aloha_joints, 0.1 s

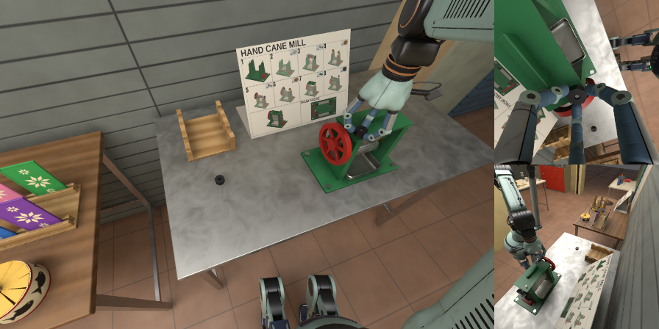R joints 14 3 96 3 69 -152, 424 -99 214, 0 0 -100, -73 69 0, 29, tips 0 -22 147, 20 12 147, -20 12 147. Torso joints 115. Base. Camera 64 207 593, 57 -3 -82, -5 -100 0
[0.246, 0.049, 1.676, 0.054, 1.211, -2.647, 0.21, 0.000, -0.022, 0.147, 0.020, 0.012, 0.147, -0.020, 0.012, 0.147, 0.115, 0.000, 0.000, 0.000]

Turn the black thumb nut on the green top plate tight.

[0.246, 0.050, 1.677, 0.054, 1.208, -2.813, 0.09, 0.000, -0.017, 0.146, 0.014, 0.008, 0.145, -0.015, 0.009, 0.145, 0.115, 0.000, 0.000, 0.000]
